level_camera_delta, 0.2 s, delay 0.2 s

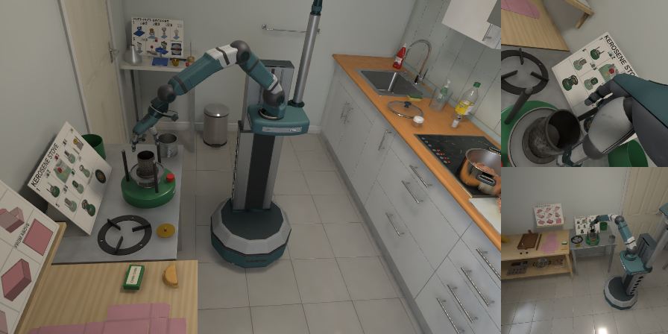R -353 819 1144, 0 100 0, -81 0 -59, 57, tips 15 -3 124, 15 96 126, 7 43 74. Base. Camera 1070, 6 61 79, 99 -10 0

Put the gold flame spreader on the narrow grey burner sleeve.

R500495500500500500501t500500500i500500500 B500500500
